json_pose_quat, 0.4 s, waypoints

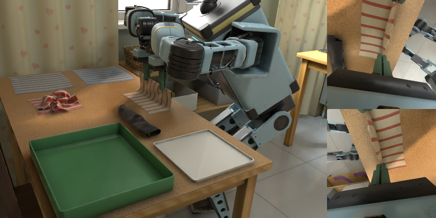R 397 10 81, -1 1 -100, 94 34 0, 2. L 353 132 82, -1 1 -100, -94 -34 0, 2. Base. Camera 614 1300 506, -20 -89 -40, -98 20 5
{"right": {"position": [0.397, 0.010, 0.081], "rotation": [0.007, -0.576, -0.818, -0.003], "gripper": 0.002}, "left": {"position": [0.353, 0.132, 0.082], "rotation": [0.003, -0.819, 0.574, 0.006], "gripper": 0.002}, "base": [0.000, 0.000, 0.000]}

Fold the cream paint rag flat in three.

{"right": {"position": [0.399, 0.011, 0.080], "rotation": [0.009, -0.576, -0.818, 0.002], "gripper": 0.000}, "left": {"position": [0.355, 0.133, 0.081], "rotation": [0.001, -0.819, 0.574, 0.008], "gripper": 0.001}}
